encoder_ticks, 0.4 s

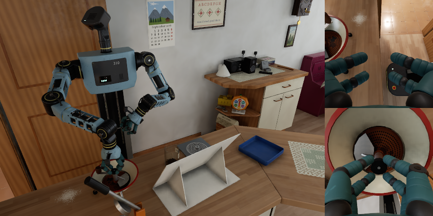R joints 73 22 -89 66 78 -79 155, 556 -122 1060, 0 0 -100, -35 -94 0, 14, tips 19 -16 130, 19 15 130, -19 15 130, -19 -15 130. L joints 6 27 -34 123 -120 75 -133, 338 -19 1111, -1 -74 -67, -100 1 0, 32, tips 19 24 109, 19 -24 109, -19 -24 109, -19 24 109. Torso joints 935. Base. Camera 1368 -198 1765, -83 34 -45, 40 92 -4
2881,2298,1035,2796,2935,1151,3813,14,19,-16,130,19,15,130,-19,15,130,-19,-15,130,2121,2353,1657,3452,687,2901,530,32,19,24,109,19,-24,109,-19,-24,109,-19,24,109,935,0,0,2048

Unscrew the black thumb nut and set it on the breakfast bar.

2874,2293,1032,2789,2927,1159,3816,1,19,-9,127,19,4,126,-19,4,126,-19,-4,126,2121,2353,1657,3452,687,2901,530,33,19,25,109,19,-24,109,-19,-24,109,-19,24,109,935,0,0,2048
